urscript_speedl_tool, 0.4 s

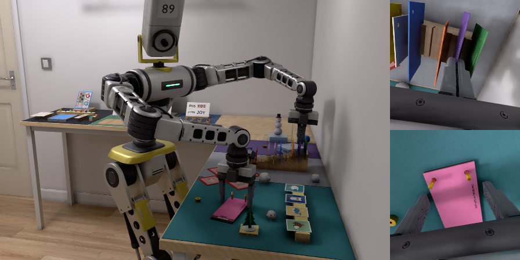R 130 493 1073, 0 100 0, 89 0 -46, 82. L 420 389 1407, -5 100 1, 97 5 -22, 1. Base. Camera 512, 0 24 97, 100 0 0

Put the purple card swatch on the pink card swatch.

speedl(in_tool([0.025, -0.005, -0.124, -0.10, 0.02, -0.04]), a=5) # right
rq_move(65) # right
speedl(in_tool([-0.003, -0.003, -0.117, 0.01, 0.00, 0.00]), a=5) # left
rq_move(255) # left
set_base([0.000, 0.000, 0.000])
